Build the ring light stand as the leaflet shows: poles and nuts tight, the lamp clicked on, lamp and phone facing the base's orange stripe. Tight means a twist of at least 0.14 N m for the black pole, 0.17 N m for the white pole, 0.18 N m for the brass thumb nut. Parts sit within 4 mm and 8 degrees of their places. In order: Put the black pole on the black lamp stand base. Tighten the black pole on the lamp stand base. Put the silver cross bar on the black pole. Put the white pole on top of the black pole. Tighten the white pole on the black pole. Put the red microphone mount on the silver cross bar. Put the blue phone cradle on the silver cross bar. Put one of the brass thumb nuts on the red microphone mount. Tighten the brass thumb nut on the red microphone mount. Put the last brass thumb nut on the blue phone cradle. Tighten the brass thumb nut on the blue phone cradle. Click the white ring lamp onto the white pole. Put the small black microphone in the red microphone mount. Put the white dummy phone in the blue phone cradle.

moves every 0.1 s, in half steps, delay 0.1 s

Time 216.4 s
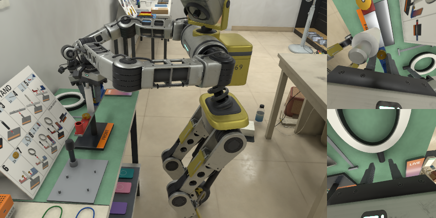C531 R410655538525597498508500600040e457582571 L432633487500600500418500558025e474579428

L500500500500550500500
hold
hold
hold
L500500500500502500510
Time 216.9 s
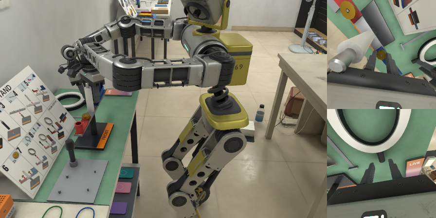C531 R410656538525597498508500600040e457581571 L432633487500600500436500577027e474578428

hold
hold
hold
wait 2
R500510500 L500490500
R500522500 L500476500
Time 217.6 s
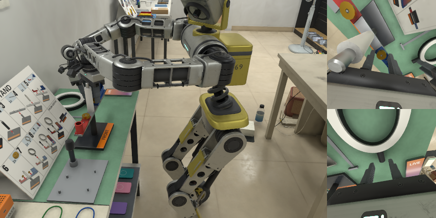C531 R410656538525597498508500600040e457581571 L432633487500600500437500578037e474578428

R500538500 L501454498501498498500
R500548500 L503436492504498498500e506466495
R500540500 L507426483509496494500
R500524500 L512420474513492489500
R500512500 L514418463515490486500
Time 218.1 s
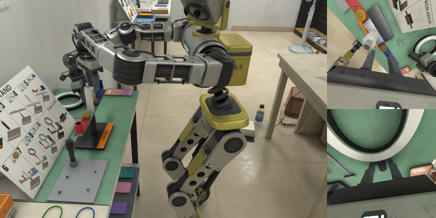C531 R410666538526597498508500600040e457588569 L433617484503600505435498576037e476572426

R500504500500500500460 L513422455515488486513
L508446442514490488500
R500500500 L502470427512492491500e526496455
L496492415509494492500e526504455
L493500408508496493500e528508456
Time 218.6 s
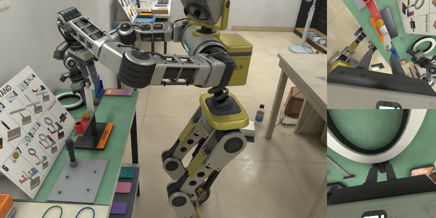C531 R410667538526597498508500600022e457589568 L435602468512598518428496569050e482569416

L492506400508496493500
L491508397505496494500
L491512404505496494500
L490518416506494492500
L485538437509494492500
